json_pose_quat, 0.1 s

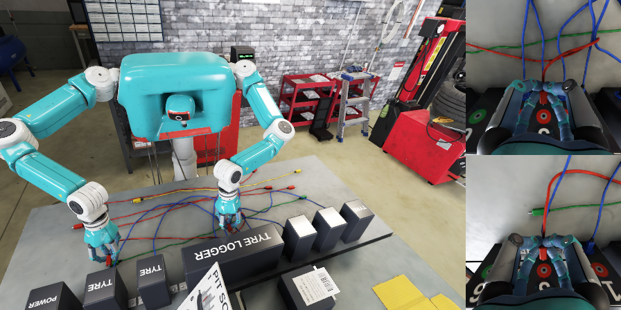R 488 -313 914, 13 0 -99, 72 68 10, 12, tips 0 -10 120, 8 0 119, 0 15 122, -16 0 123. L 491 65 911, 15 -1 -99, -69 72 -11, 10, tips 0 8 120, 9 0 121, 0 -15 122, -16 0 123. Base. Camera 960 -128 1591, -74 30 -60, 34 94 6
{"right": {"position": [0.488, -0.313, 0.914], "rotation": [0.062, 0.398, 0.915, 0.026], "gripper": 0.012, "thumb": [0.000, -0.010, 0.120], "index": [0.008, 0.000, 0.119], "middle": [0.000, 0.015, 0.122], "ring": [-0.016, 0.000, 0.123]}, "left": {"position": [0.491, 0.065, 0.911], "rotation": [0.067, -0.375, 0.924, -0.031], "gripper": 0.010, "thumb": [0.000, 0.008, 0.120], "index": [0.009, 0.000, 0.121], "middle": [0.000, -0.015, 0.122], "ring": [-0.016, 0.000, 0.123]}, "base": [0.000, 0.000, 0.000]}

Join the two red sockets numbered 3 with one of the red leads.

{"right": {"position": [0.492, -0.314, 0.915], "rotation": [0.062, 0.399, 0.915, 0.026], "gripper": 0.000, "thumb": [0.000, -0.002, 0.116], "index": [-0.004, 0.000, 0.112], "middle": [0.000, -0.005, 0.111], "ring": [0.005, 0.000, 0.111]}, "left": {"position": [0.495, 0.065, 0.911], "rotation": [0.067, -0.376, 0.924, -0.032], "gripper": 0.000, "thumb": [0.000, 0.001, 0.115], "index": [-0.005, 0.000, 0.112], "middle": [0.000, 0.004, 0.111], "ring": [0.006, 0.000, 0.111]}}
